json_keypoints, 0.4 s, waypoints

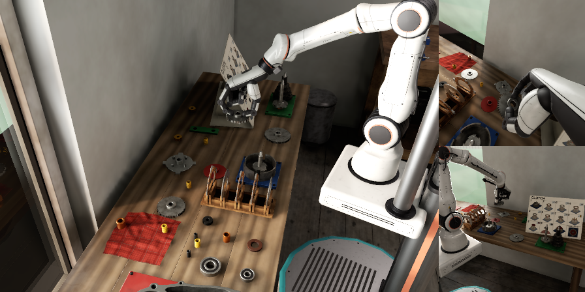R 545 98 212, -5 23 -97, 93 36 3, 13, tips 25 42 155, 25 90 157, 9 64 89, -14 61 79, -31 59 72. Base. Camera -31 1226 1008, 40 -70 -59, -86 -51 1
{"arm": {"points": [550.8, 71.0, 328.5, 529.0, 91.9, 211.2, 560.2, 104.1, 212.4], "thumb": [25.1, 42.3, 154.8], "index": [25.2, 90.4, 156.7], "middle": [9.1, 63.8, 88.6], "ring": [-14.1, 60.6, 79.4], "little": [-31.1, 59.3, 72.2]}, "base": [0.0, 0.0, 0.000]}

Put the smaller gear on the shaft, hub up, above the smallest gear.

{"arm": {"points": [560.4, -88.8, 349.5, 540.2, -70.2, 232.2, 557.1, -59.6, 232.7], "thumb": [26.7, 59.4, 147.0], "index": [28.0, 73.0, 148.1], "middle": [9.1, 63.2, 88.9], "ring": [-14.3, 60.6, 79.6], "little": [-30.3, 58.9, 72.8]}}
